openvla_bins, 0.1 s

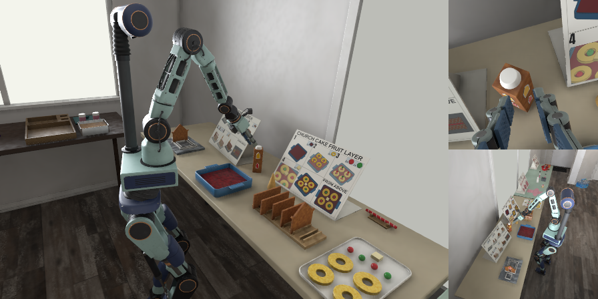R 145 -39 1500, 50 61 61, 54 34 -77, 30. Base. Camera 731, 3 -92 -38

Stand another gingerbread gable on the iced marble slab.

137 135 112 126 126 132 56 128 128 128
